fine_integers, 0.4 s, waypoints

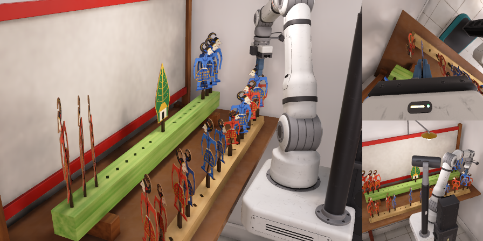R 319 -453 1062, 1 1 -100, -68 73 0, 2. Base. Camera -90 1073 1468, 42 -82 -38, -89 -46 0
31903,-45285,106191,-11503,29137,117,181,0,0,0

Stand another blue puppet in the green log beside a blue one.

33170,-43501,112559,-14087,27977,112,37,0,0,0
